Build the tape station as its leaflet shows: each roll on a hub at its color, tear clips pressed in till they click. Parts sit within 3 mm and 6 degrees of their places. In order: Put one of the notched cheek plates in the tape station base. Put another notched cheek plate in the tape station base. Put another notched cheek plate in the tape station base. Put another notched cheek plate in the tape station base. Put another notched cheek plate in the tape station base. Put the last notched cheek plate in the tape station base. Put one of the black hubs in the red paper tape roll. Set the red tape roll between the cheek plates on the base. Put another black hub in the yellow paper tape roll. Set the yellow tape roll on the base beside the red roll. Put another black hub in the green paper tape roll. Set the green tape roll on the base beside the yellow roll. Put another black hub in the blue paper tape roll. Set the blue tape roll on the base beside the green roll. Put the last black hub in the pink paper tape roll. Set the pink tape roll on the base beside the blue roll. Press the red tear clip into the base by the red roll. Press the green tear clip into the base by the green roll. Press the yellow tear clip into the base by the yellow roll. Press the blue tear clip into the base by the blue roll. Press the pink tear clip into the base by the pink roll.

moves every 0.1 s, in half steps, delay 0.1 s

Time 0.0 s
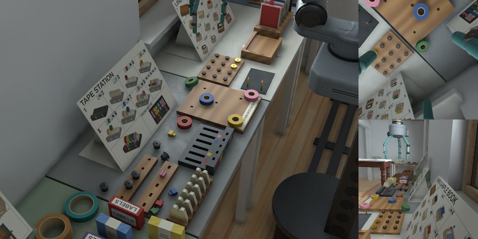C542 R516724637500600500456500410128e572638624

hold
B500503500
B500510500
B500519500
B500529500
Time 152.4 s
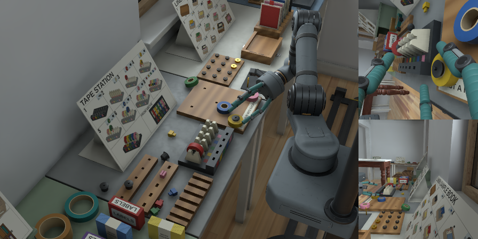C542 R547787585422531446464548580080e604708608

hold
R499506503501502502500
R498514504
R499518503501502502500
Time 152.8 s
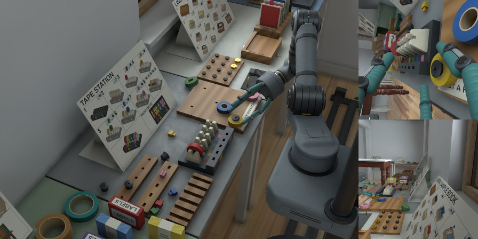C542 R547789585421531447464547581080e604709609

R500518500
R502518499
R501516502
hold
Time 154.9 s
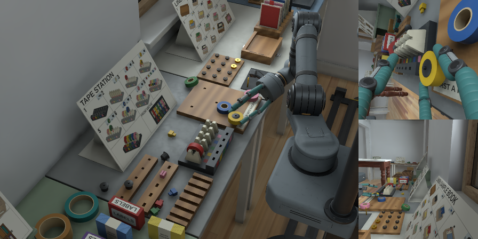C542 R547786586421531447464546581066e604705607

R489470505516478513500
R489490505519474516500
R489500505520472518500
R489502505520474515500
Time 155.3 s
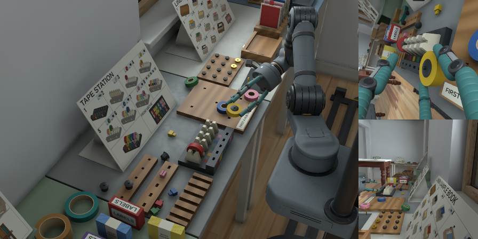C542 R545780587428532438446530578066e597704607

R487502506522474514500
R489502505523474516500
R489502505523474516500
R490500507520474515500
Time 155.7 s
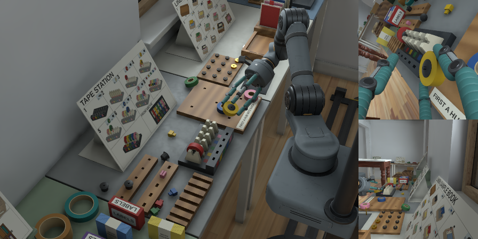C542 R543781588439536429426508567066e590705607

R490500507520474515500
R489502505522476514500
R489502505522476514500
R489500505522474514500
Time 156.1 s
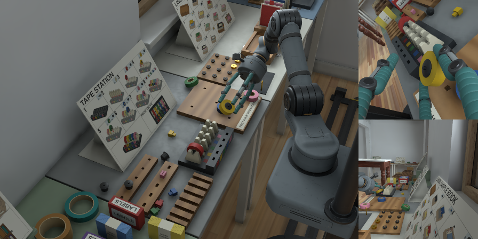C542 R541781589448541425416491553066e584706607

R490502507520474515500
R489502508520474515500
R489502508522474514500
R490502507522474514500
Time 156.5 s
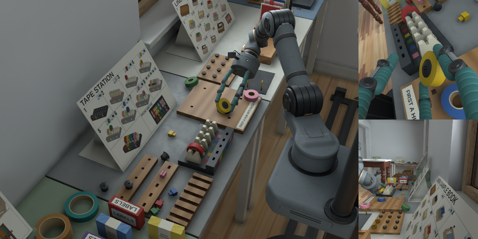C542 R538781591459548423409474532066e578705605

R490502507522474514500
R490502507522474514500
R489502508522474514500
R489502508520474515500
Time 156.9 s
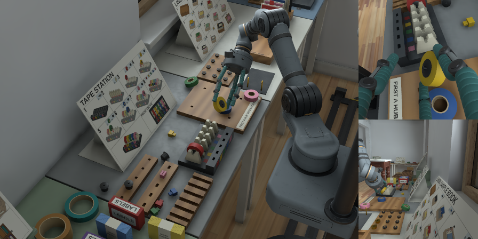C542 R536781592469558424408461508066e573703603

R489502508520474515500e488492486
R490502507522474514500
R491500508523474516500
R489500508521474517500
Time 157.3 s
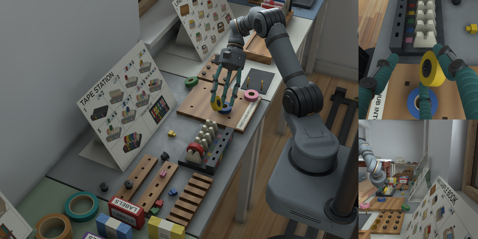C542 R533782594477567429415451482066e570701600

R489502508522474514500
R489502508522474514500
R489500508522474514500
R487500509522474514500
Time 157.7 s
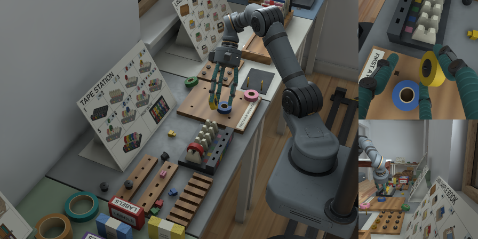C542 R531782596482576437427447457066e567697596

R487502509522474514500
R489502508520474515500
R489500508520474515500
R490500510522474514500
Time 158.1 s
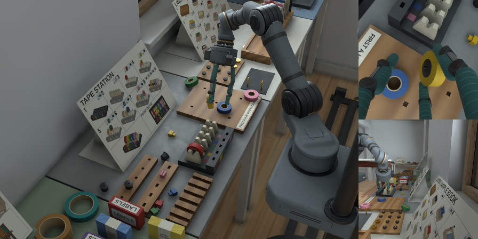C542 R528783598485584447444449435066e566693591

R488500511522474514500
R487500509522474514500
R487500509522476514500
R487500509523476516500
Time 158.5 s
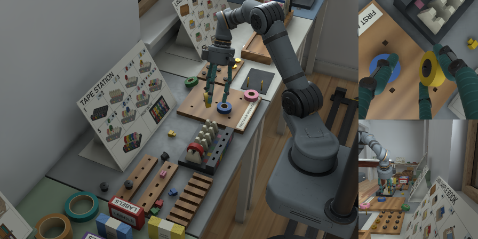C542 R525783600485591461467458416066e565688586

R487500509522474514500
R487500509520474515500
R487500509520474515500
R490502510522474514500
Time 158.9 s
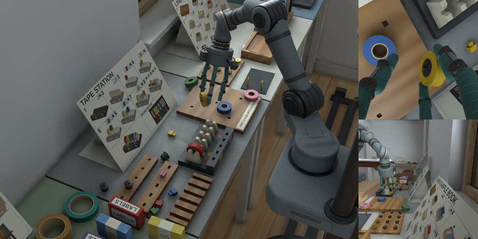C542 R522783602481594471487468406066e567684581

R489510508522474514500
R487520509519476513500
R492534506514484510500
R497542502
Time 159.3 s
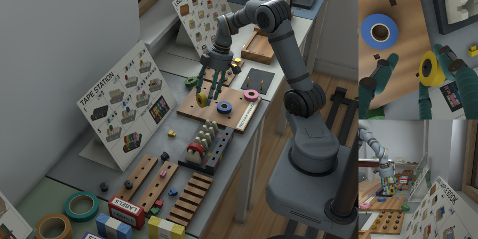C542 R520786604476595482507483402066e568683579

R500528500
R501510502500500500500
hold
hold
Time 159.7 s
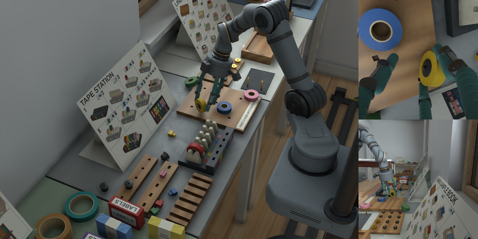C542 R520792604475595483509485402066e567685580

R497504499501498502500
R497508499
R499510498
R500508500
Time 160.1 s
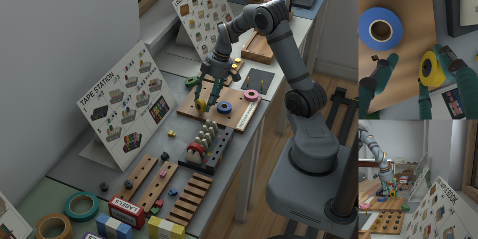C542 R519793604475595483510485402066e567685581

R500504500
R500502500498500501510
R500500500498500501509
hold
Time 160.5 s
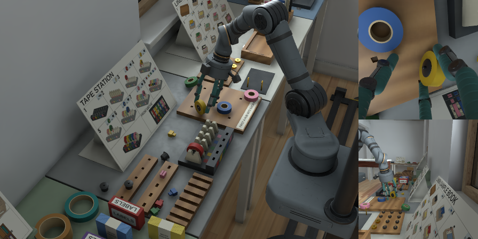C542 R519794604475595482510485402070e567686581

hold
R500500500502500499500
R499498498508500490500
R499496498512500482500
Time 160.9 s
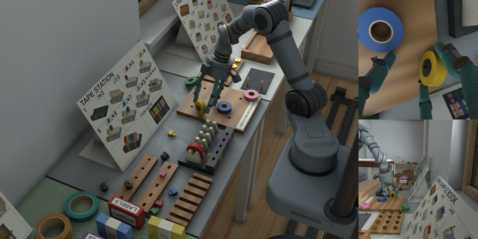C542 R519794604476596484510486402075e565685580

R499496498517500476500
R499496498518502473500
R499494498519502472500
R497494499519500472500
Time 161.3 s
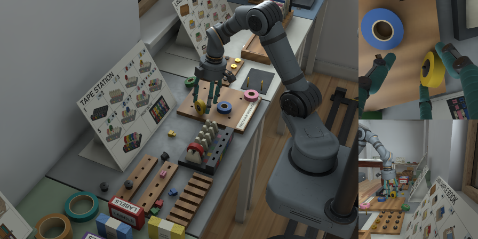C542 R519793603493600495507496400075e557683573

R499496498518500470500
R499496498518500470500
R497496499517500476500
R497496499513500481500
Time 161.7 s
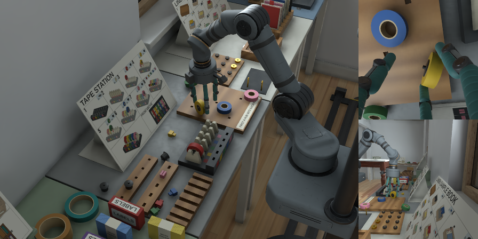C542 R519791603515598510508509401075e547684568

hold
hold
hold
R502500499500500500484
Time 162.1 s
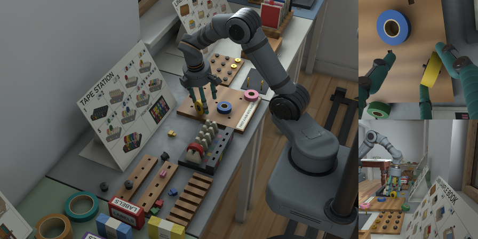C542 R519791603520597513508512401075e544685567

hold
R500500500
hold
hold
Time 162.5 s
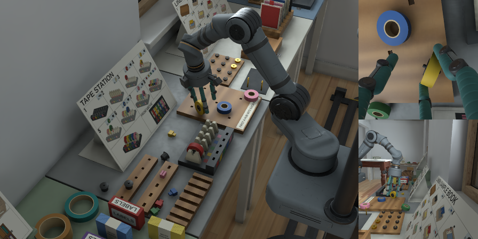C542 R519791603520597513508512401067e544685567

hold
hold
R500500500500500500490
hold
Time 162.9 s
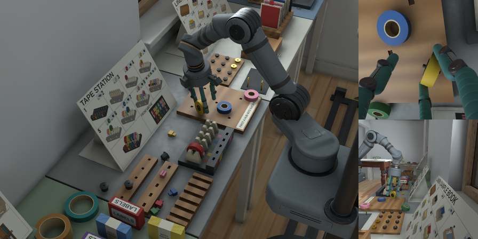C542 R519791603520597513508512401066e544685567

hold
hold
hold
R500478500
R501454497502498499500
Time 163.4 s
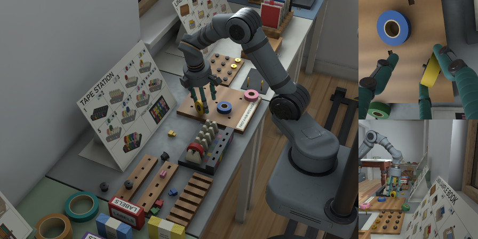C542 R519791603520597513508512401066e545684566

R499432484502494499500
R496426466502490499500
R492446435499482498500
R489474410499474498500e522476448
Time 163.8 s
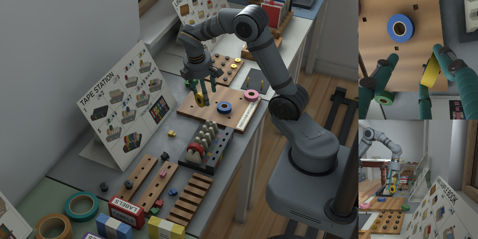C542 R518775595518597515517513402066e550677558

R489492400499470498500
R491498399499468498500
R490502398497468499500
R487502397497470499500
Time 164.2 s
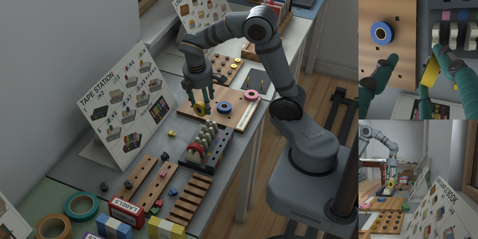C542 R516774576515597520537513408066e554673546

R488500399497470499500
R490502405499470498500
R492512432499480498500
R494520460497488499500
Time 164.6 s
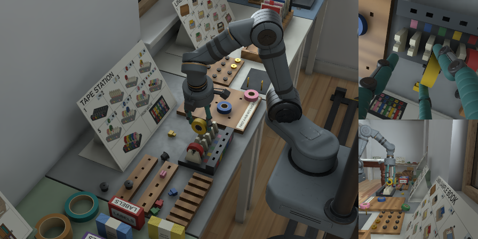C542 R514775554510597523557513419066e555671537

R499516484
hold
hold
hold
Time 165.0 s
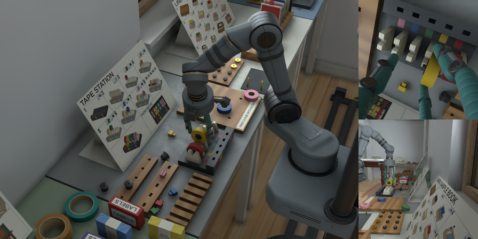C542 R513777551510597522559512420066e554671537

R497500499502498499500
R496500498
R498504497
R499510498
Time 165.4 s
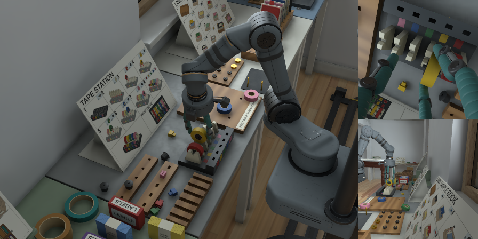C542 R513778551510597523560512421066e553671536

R500514500500498500500
R500516500
R500522500
R500526500
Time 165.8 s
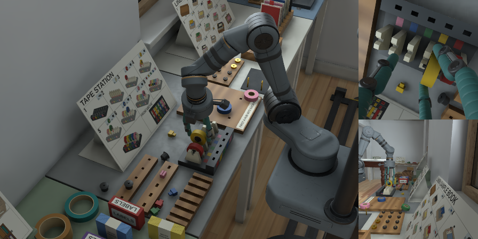C542 R513782551510597523561512422066e550672536

R500526500
R500524500
R502520499
R500514500
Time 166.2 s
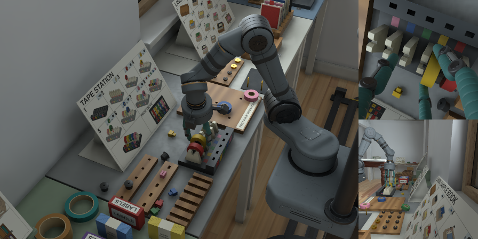C542 R513787551510597523561512422066e547674536

R500506500
R500502500
hold
hold
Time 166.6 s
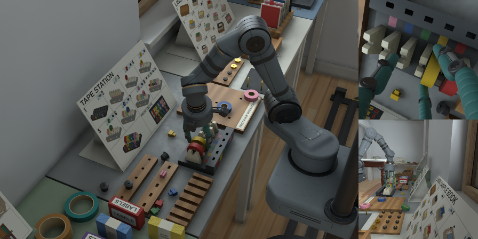C542 R513788551510597523561512422066e546674536

R501498502500500500510
R501498504500500500509
hold
R500496500
